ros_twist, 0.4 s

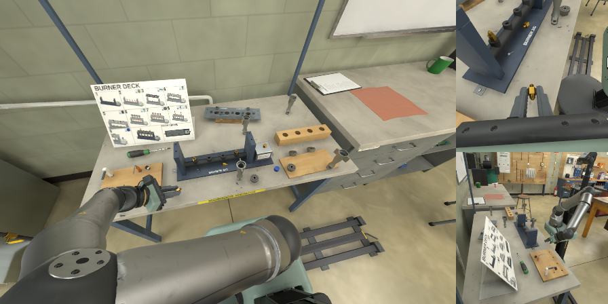R 294 288 48, 30 -67 -68, -91 -41 0, 15. Base. Camera 5 136 636, 59 -12 -80, -20 -98 0

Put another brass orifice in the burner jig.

twist: {linear: {x: 0.093, y: -0.109, z: 0.143}, angular: {x: 0.95, y: 0.45, z: 0.07}}
gripper: {position: 0.000}
cmd_vel: {linear: {x: 0.000, y: 0.000}, angular: {z: 0.000}}
